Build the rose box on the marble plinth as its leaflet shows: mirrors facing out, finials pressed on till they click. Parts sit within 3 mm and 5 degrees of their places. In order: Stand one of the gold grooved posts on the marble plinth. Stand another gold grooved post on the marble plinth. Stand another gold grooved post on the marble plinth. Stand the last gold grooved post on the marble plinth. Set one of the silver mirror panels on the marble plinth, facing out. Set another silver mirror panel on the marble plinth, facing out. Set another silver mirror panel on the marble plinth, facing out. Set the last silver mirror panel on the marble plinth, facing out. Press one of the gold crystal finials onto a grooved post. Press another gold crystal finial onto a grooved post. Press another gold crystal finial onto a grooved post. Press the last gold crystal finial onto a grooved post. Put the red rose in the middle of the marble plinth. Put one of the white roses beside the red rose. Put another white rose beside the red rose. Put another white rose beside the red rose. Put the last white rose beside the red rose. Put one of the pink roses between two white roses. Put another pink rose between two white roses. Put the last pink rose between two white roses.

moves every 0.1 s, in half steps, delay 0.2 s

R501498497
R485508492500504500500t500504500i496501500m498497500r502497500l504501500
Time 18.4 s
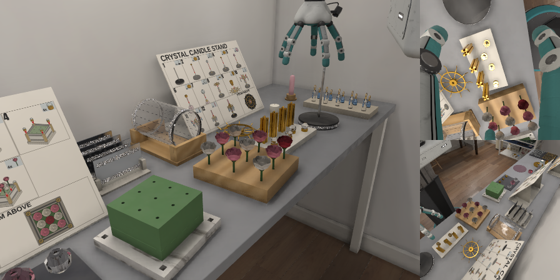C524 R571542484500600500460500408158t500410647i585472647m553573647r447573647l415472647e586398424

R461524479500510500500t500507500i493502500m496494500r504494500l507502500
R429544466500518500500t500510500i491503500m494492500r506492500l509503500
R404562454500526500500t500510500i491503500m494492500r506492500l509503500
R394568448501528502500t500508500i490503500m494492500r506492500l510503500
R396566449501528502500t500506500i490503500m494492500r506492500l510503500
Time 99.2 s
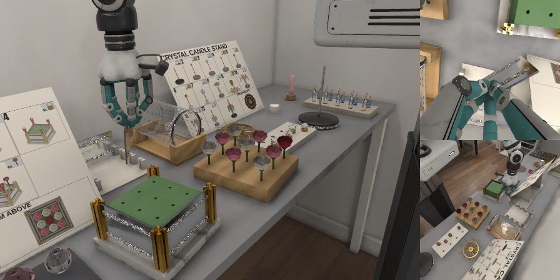C524 R456559411499600500403499477012t500489646i507499651m508513647r491513647l490497647e515412407

R583504432499434498500
R564506448500448500500
R543506465500464500500
R526504480499480498500
R513500494
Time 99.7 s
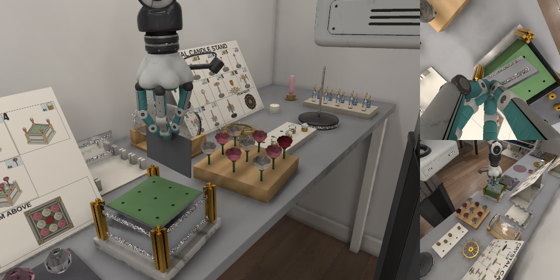C524 R479559391499600501438500422012t500489646i507499650m508513647r491513647l490497647e523404396

hold
hold
hold
hold
hold
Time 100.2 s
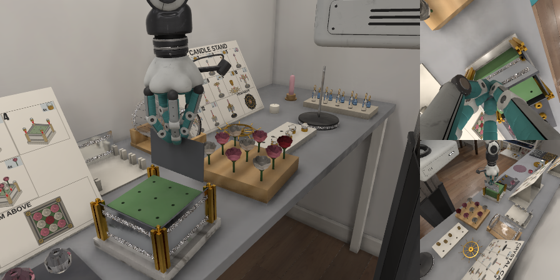C524 R482560388500600500445500416012t500489646i507499650m508513647r491513647l490497647e524404394

Rl504503497
hold
hold
hold
hold
hold
hold
hold
Rt500503498
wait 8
Ri494505496
hold
hold
hold
hold
hold
hold
hold
Ri494506497
Rt500502498
hold
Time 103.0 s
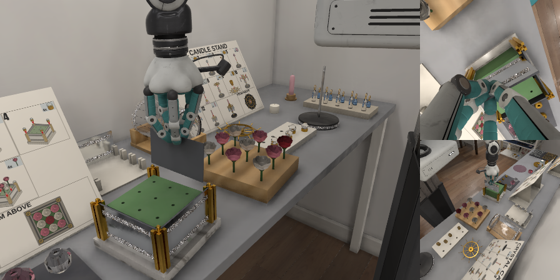C524 R482560388500600500445500416012t500489645i507499650m508513647r491513647l490497647e524404394

hold
hold
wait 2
Ri494505496
hold
Rt500503499
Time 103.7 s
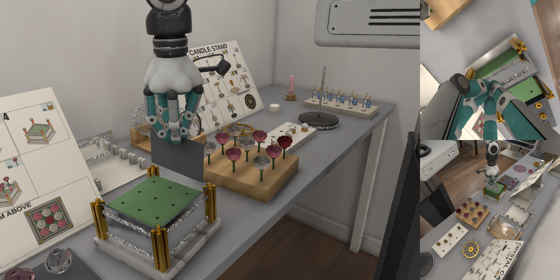C524 R482560388500600500445500416013t500488645i507499651m508514647r491513647l490497647e524404394

hold
hold
hold
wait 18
R502502499503498496500
R502506499507494492500
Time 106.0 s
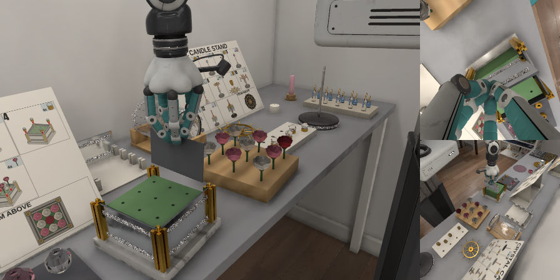C524 R482560388500600500445500416013t500489645i507499650m508514647r491513647l490497647e524404394

R503508501507494492500
R503508501506496495500
R503512501504496496500
R503514501
R503508501
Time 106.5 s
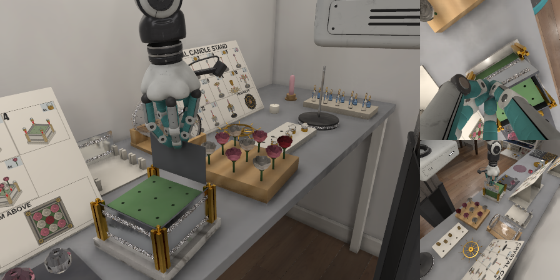C524 R482562388506600506449508415013t500489645i507499650m508514647r491513647l490497647e521406392

hold
hold
hold
hold
R503524501
R503550501
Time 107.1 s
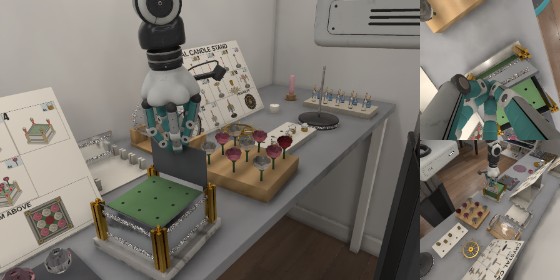C524 R482564388507600506449509414013t500489645i507499650m508514647r491513647l490497647e520408392

R503564501
R501562502i494505497
R503550501t500499499i499503498m500497498r501497498l500501498
R503532501t500491500i509500498m503501499r498502499l493499499
R504514500t500487500i518497499m505504500r496505500l488497500
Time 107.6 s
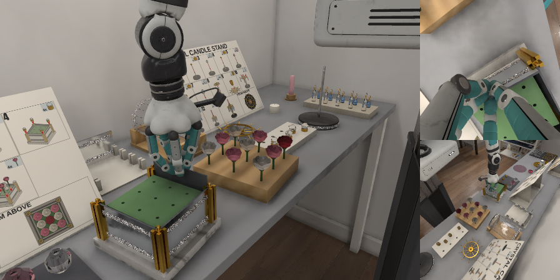C524 R482578388507600506449509414013t500488645i507499650m508514647r491513647l490497647e511418390

Rt500489501i517497497r496505500l488497501
Rt500495501i514496497m504504501r496505501l491497501
Ri505497499m502502501r496504501l497499501
Rt500501500i500499500m501501500
Rt500501500i498500501l501500500
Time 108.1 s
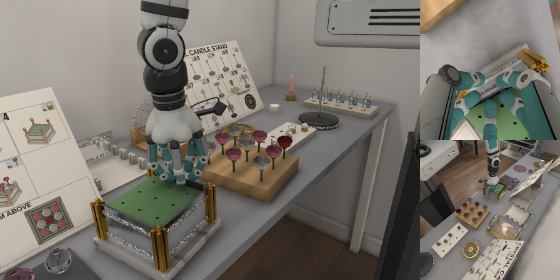C524 R483581388507600506449509414029t500476646i524495646m513518646r488517646l478494646e509421390

Rt500501500i497500500
hold
Rt500501500i499499500
Ri499499500
Rr499501501
R501500502
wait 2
R503476501r498501502
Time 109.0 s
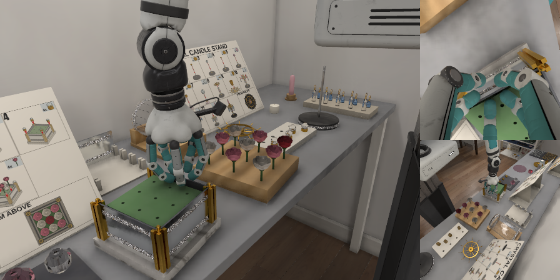C524 R482581388506600506449508414029t500477646i521493647m513518646r487518646l478494647e509421390

R500454504500502500500t500498501i502499500m501502501r497503502l498499500
R489450514497512504500m501502500r499502500
R474458529495524507500r500500499
R449474550494540510500
R426490568494556510500
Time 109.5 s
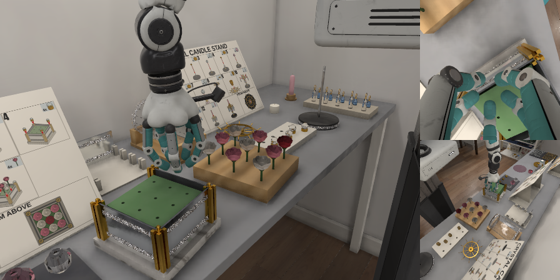C524 R480573390505600504444506417033t500476647i522493647m514519647r485520647l477493647e513416392

R413496581496568506500
R405494587499572503500
R401492589501574502500
R403492588501576502500
R403492588500576500500
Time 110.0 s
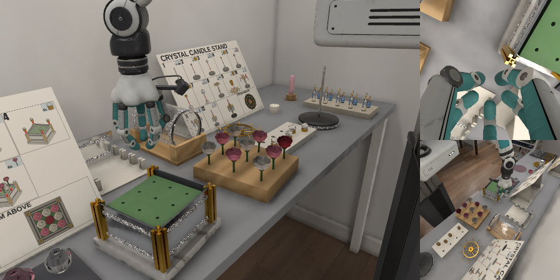C524 R458570410500600500408500461033t500476647i523492647m514520646r485520647l477493647e510418406

R403492588500574500500
R401492589501574502500
R405492587501572502500
R414492578501566502500
R428496567501558502500
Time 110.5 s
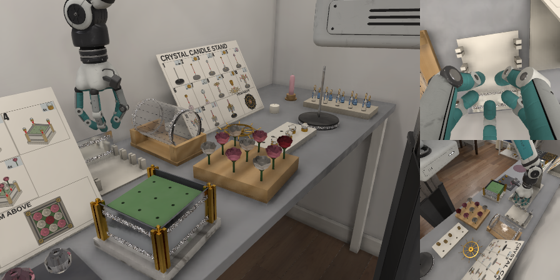C524 R431569434501600499405501531033t500476647i523492647m514520646r485520647l477493647e503433418

R448512548501542502500
R467528532501526502500
R486528516501512502500
R496518504501504502500
hold
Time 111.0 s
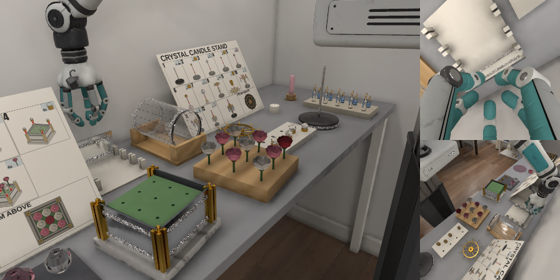C524 R415572447501600499425501566033t500476647i523492647m514520646r485520647l477493647e498452425

R504502500
R503498501
hold
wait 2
R503522501
R504546500
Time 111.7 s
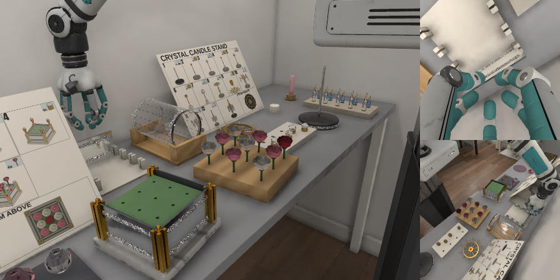C524 R415574448500600500426500567033t500476647i523492647m514520646r485520647l477493647e497455426

R504550500
R503534501
R503524501
R503516501
R503506501
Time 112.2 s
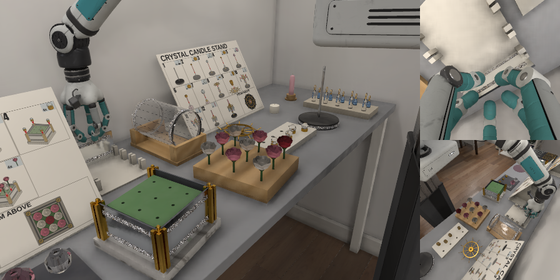C524 R415584447500600500425500567033t500476647i523492647m514520646r485520647l477493647e496463426

hold
Rt500503500i498501500m499499500r501498500l502500500
Rt500506500i495502500m497496500r503496500l505501500
Rr503496500
Rt500506500i495502500m497496500r504496500l505502500
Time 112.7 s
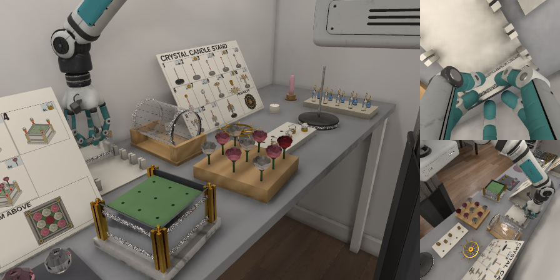C524 R415586448500600500425500567031t500477647i522493647m514519646r486519647l477493647e496465426

Rt500506500i495502500m497496500r504496500l505502500
Rt500506500i495502500m497496500r504495500l505502500
Rt500506500i494502500m497496500r503495500l506502500
Rt500506500i494502500m497496500r504495500l506502500
Rt500506499i493502499m497495500r501499499l506502499
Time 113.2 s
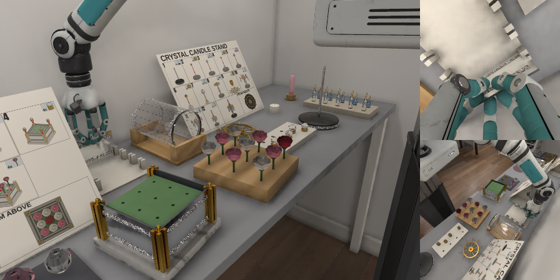C524 R415586448500600500425500567015t500487647i515495647m510514647r491513647l485495647e496465426

Rt500507499i492503498m500499499l507503498
R503496501i491503501m500500499l508503500
R503476501i491503500r500499499l509503501
R503450501t500504498i490502498m498496498r502496498l509502499
R503430501t500506496i490502491m496493496r504493496l508502492
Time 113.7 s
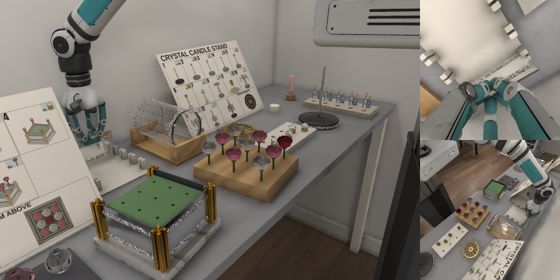C524 R415586447500600500425500567011t500492648i511497652m509514648r491514648l488497650e496465426

R504428500
R503442501i491502492
R503462501i492502494l507502495
R503480501
Ri492503495
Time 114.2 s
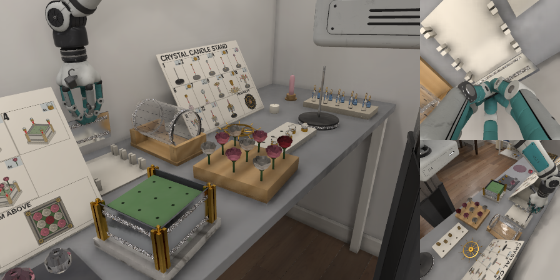C524 R415570447500600500425500567008t500494647i511497649m508512646r492512647l489497648e498452425

Rl507502496
hold
hold
Ri493503495
Rt500504497l506502496
R504496503
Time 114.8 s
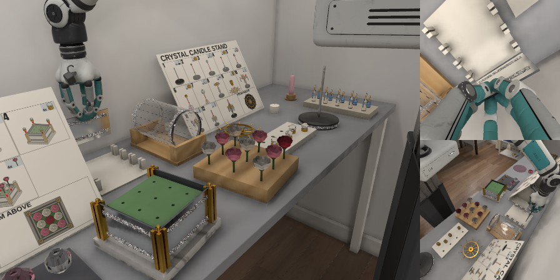C524 R415569447500600500425500567008t500494647i511497649m508512646r492512647l489497648e498450425

Ri493503496l506503496
R503496501t500503498
hold
Ri494504496
Rl505503496
R508496498500494500500
R519494488500478500500l505503497
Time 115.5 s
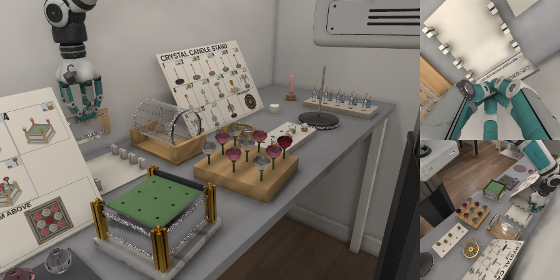C524 R415569448500600500425500567008t500493646i511497648m508512646r492512647l489497648e498450425

R533488477501458502500
R548486467501436502500
R557484461500424500500l505503497
R557484458499418498500t500503498i495504497
R557484456499416498500
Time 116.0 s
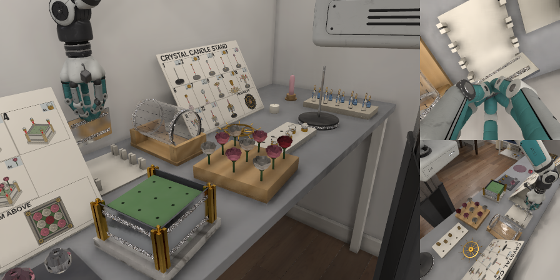C524 R421567443499600500409499541008t500493646i511497648m508512646r492512647l488497648e500441423

R555484453500416500500
R552486452500416500500l504503497
R549486449500416500500
R544486449500416500500t500503498
R540486447499416498500
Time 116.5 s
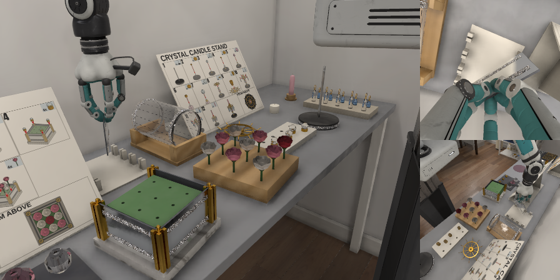C524 R435564430499600500406500465008t500493646i511497648m508512646r492512647l488497648e506427417

R539488443501416497500
R536488442500416500500i496505496
R533486441500416500500l504504497
R531486440500416500500
R529486437500416500500i496505497
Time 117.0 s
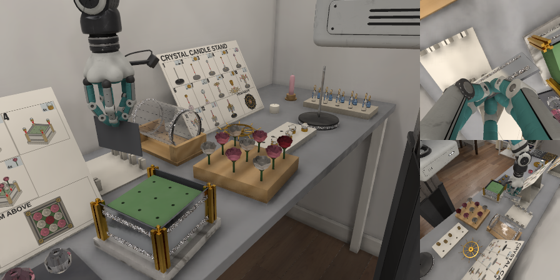C524 R446561415500600500459500409008t500493645i511497648m508512646r492512647l488497647e510418409

R527488438499416498500
R524488435499416498500t500502498l503504497
R521492434500418500500
R517494436498422501500
R515500444498432501500l503504498
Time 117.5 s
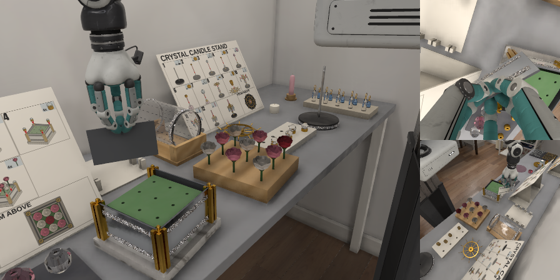C524 R453558398500600501537500407008t500493645i512498648m508512646r492512647l488497647e514413400

R511506454500446500500
R507508470499462498500
R505506482499476498500
hold
R504498498
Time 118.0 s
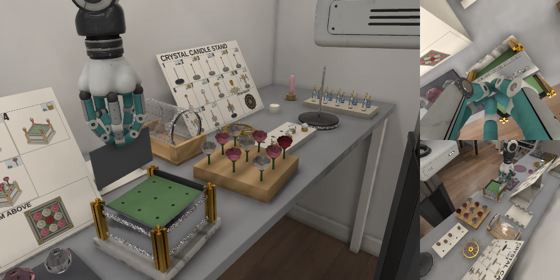C524 R455559384500600500581500442008t500493645i511498648m508512646r492512647l488497647e515413393

hold
Ri497505498
hold
hold
hold
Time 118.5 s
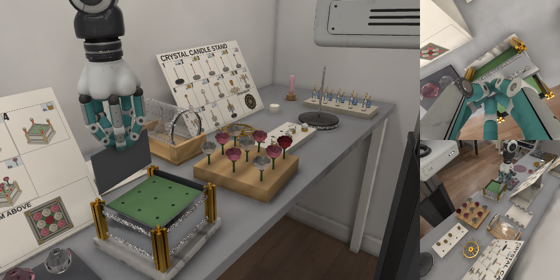C524 R456559382501600500584500445008t500493645i512498648m508512646r492512647l488497647e514414392

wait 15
R504508503499498503500
R504518503497498504500
R503520501497498504500
R503514501l502504498
R503506501
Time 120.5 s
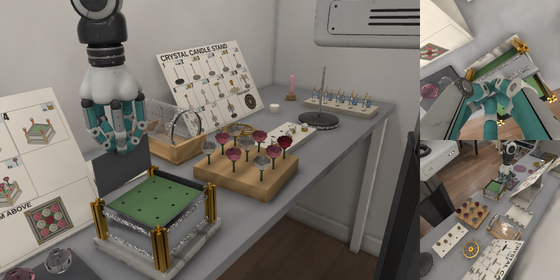C524 R456562383499600499584500446008t500493645i512498648m508512647r492512647l488497647e513415392

hold
hold
hold
hold
R503524501
R503550501
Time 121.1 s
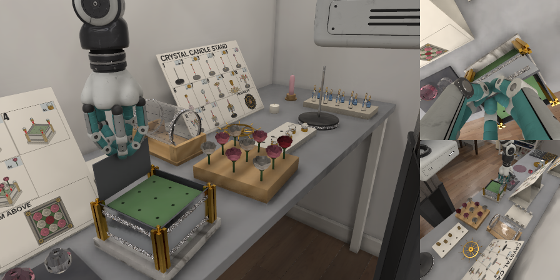C524 R456564382498600499584501446008t500493645i512498648m508512646r492512647l488497647e512416392

R503564501
R503562501t500502499
R504550500t500497499i502504498m499497498r501497498l498503499
R503530501t500488500i510501500m502502499r497502499l491500500
R503512501t500483501i516499501m505505500r495505500l486499501
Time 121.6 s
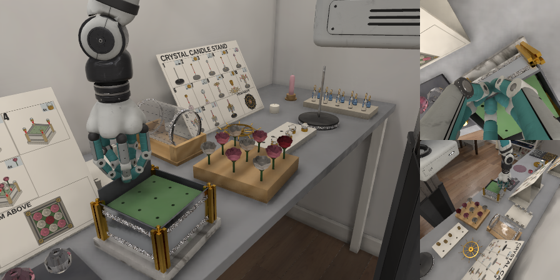C524 R456578382499600499584500446008t500493645i512498648m508512647r492512647l488497647e506425391

Ri514498501m505505500r495505500l487498501
R503498501t500494501i509497500m505504501r495504501l492497501
Ri501498499m502502500r498502500l498498499
Ri498499499l502499499
Ri497499500
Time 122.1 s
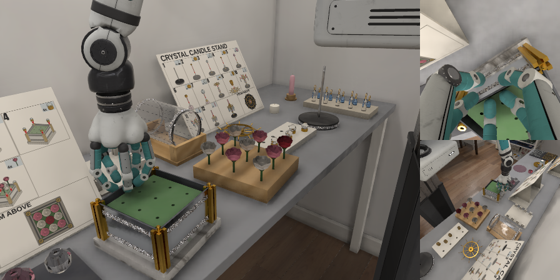C524 R456581382498600499584501446030t500476646i526495648m513518647r487518647l475495648e504428391

Rt500501500
Rl502500500
R503494501i498500499
R503474501l501499500
R506454504t500498500i501499499m501502500r499502500l498498500
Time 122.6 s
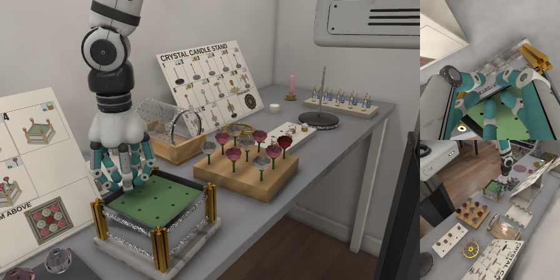C524 R456581382498600499584501446030t500477646i523494647m513518646r487518646l477494647e504428391

R518448513500504500500t500498501
R532456529502508499500i501498500l499499500
R557472552501514497500
R579488570501520497500
R595498585501524497500
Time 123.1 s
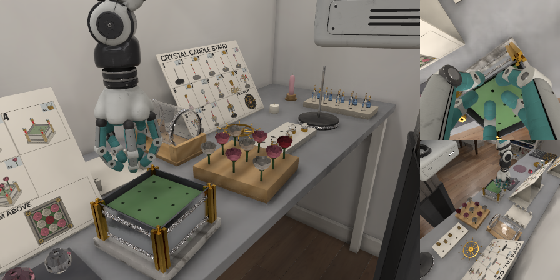C524 R460571387499600500582501443033t500475647i523493646m514520646r486520646l476492647e509420393

R601502591502526499500
R603502592500526500500
R605502591500526500500
R605502591502526499500
R603502592502526499500
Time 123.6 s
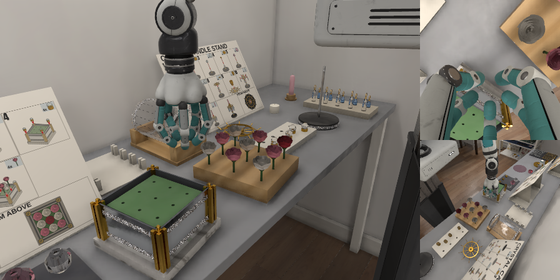C524 R486571410499600499567500426034t500475647i523492646m514520646r486520646l476492647e516411406

R603504592500526500500
R603504592500526500500
R603502592500526500500
R602502593499524498500
R601502591499524498500
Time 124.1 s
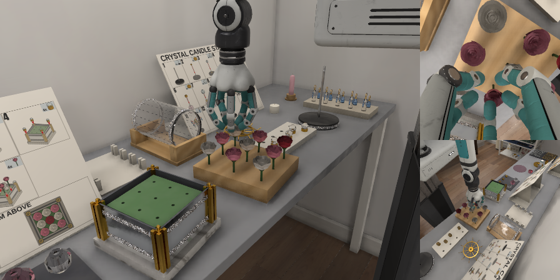C524 R514572434500600500546500411034t500475647i523492646m514520646r486520646l476492647e523408427

R594504587500524500500
R583514577502522499500
R569528567502518499500
R548542548502512499500
R530552530502508499500
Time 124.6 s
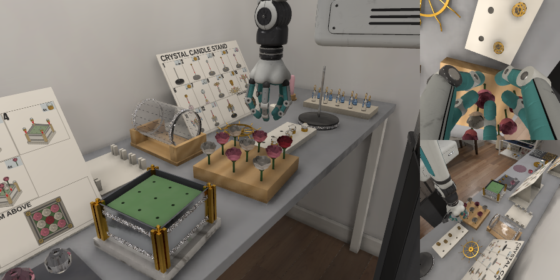C524 R539575456500600500526500403034t500475647i523492646m514520646r486520646l476492647e540410452

R512542516
R504524504
R501510497
R501502497500500500500
hold
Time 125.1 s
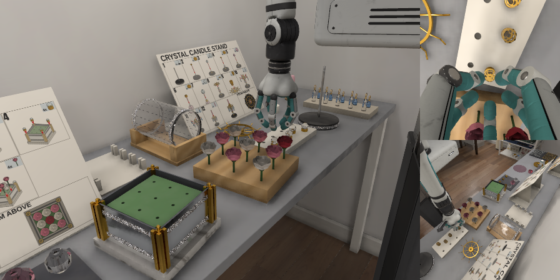C524 R545585462500600500521500402034t500475647i523492646m514520646r486520646l476492647e543420465

hold
hold
hold
R499500498
hold
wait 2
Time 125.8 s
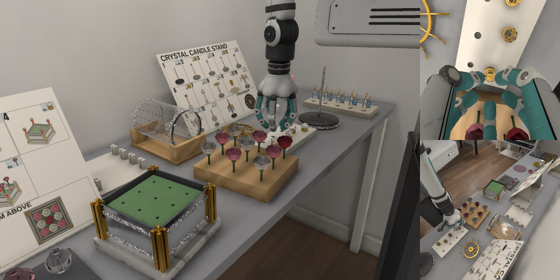C524 R545585462500600500521500402034t500475647i523492646m514520646r486520646l476492647e543421465

R501530497
R503558496
R502556499
R501538502
R502524499
R503516496
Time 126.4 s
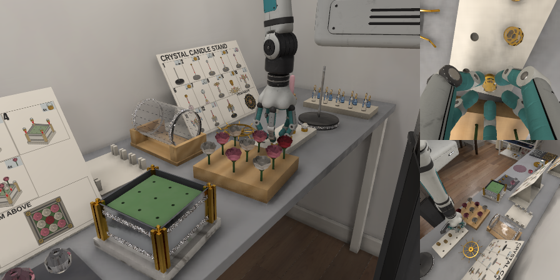C524 R545594462500600500521500402034t500475647i523492646m514520646r486520646l476492647e540430470

R502508499
hold
hold
Rt500502500i499501500m500499500r501499500l502500500
Rt500505500i496502500m497496500r503496500l505501500
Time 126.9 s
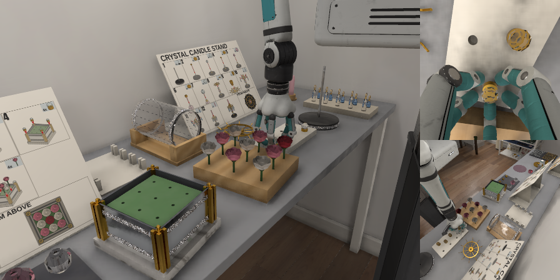C524 R545599462500600500521500402034t500475647i523492646m514520646r486520646l476492647e539435472

Rt500505500m495494500l505502500
Rt500505500i495501500m497497500r503496500l505502500
Rt500505500i495501500m497496500r503496500l505502500
Rt500504500i495501500m498497500r503496500l504502500
Rt500503499i495502498m497496498r503496498l505502498
Rt500512493i484505490m490486490r510486490l516505490
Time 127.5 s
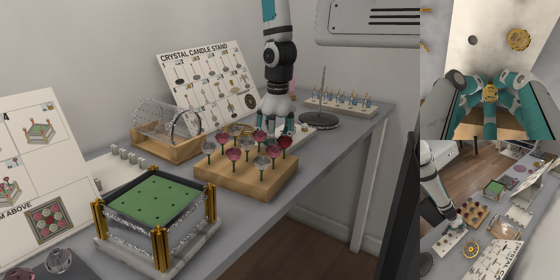C524 R545599462500600500521500402021t500482647i518494647m511515646r489515647l482494647e539435472

R502496499t500519488i475508482m484478482r515479482l525508482
R502484499t500517489i478507484m486480484r514481484l523507484
R502470499t500517489i478508484m486480484r514481484l523507484
R501468497t500518489i476508483m485478483r514479483l524508483
R503476496t500519488i475508482m484477481r515478482l526508481
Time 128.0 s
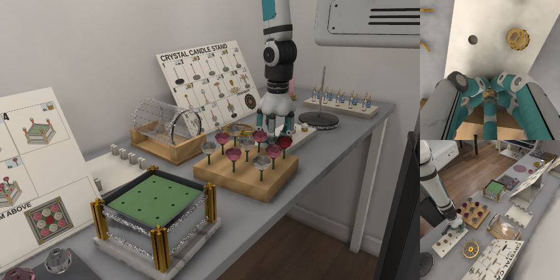C524 R545597462500600500521500402014t500485645i514495645m508513645r491512645l486495645e539433471

R502486499i474508481r515478481
hold
Rl525509481
Rm485477481
R501494497
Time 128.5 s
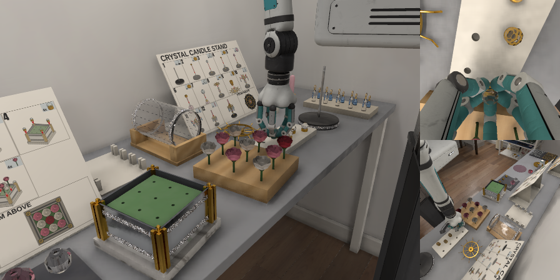C524 R545592462500600500521500402014t500485645i514495645m508513645r492512645l487495645e540428469

R493472490500498500500
R484446481500494500500
R470426470500492500500
R459420458500488500500
R445440442500484500500
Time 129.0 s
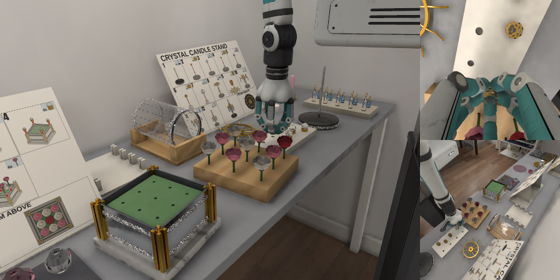C524 R543586460500600500523500403014t500485645i514495645m508513645r492512645l487496645e540422464

R432466431500482500500
R420484419498478501500
R410490413498474501500
R406494408500474500500
R405496407500474500500
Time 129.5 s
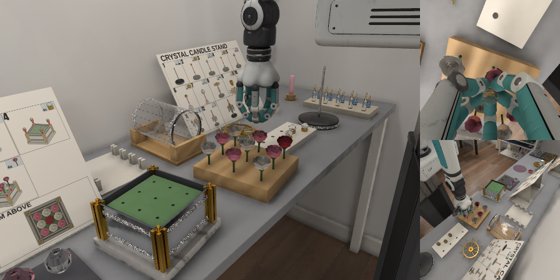C524 R526573444500600500538500407014t500485645i514495645m509512645r492512645l487496645e530409440

R404496405500472500500
R403494403501472502500
R403494403499472503500
R403496403498472501500
R401496404498472501500
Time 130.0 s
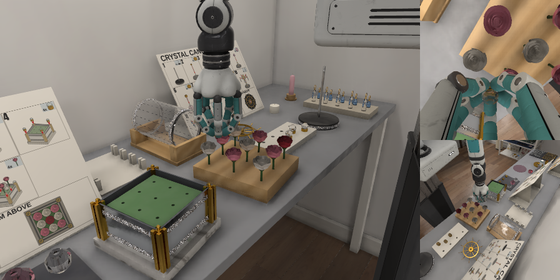C524 R500572418500600501560501420014t500485645i514495645m509512645r492512645l487496645e519409414

R401494404498474501500
R402494406498474501500
R404494405498472501500
R405494407498472501500
R407494412498474501500
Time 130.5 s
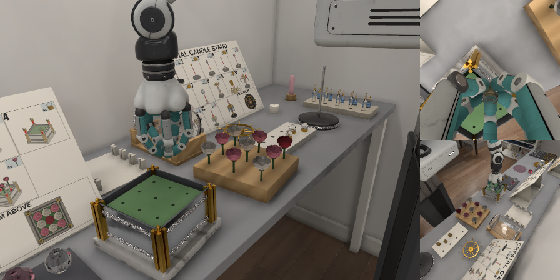C524 R473570392500600501578500438014t500485645i514495645m509512645r492512645l487496645e513414396

R422492423498478501500
R439494439498482501500
R460508460498488501500t500519487m485476480r514478482
R479526479
R492524493499498503500
